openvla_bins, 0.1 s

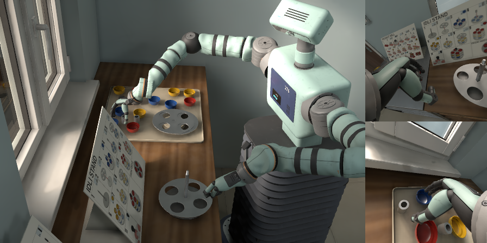R -270 -12 1712, -25 90 35, -74 -41 53, 66, tips 13 0 104, 18 78 105, 3 79 105. L 99 213 1202, -24 57 78, 86 -24 44, 27, tips 14 -12 90, 13 -66 91, 5 -36 62. Base. Camera 1070, 5 -81 -58

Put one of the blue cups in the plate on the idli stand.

120 126 136 127 134 132 208 128 128 128 128 128 128 128 128 128 128 128 128 128 128 128 85 128 128 128 128 128 128 128 128 128 128 128 128
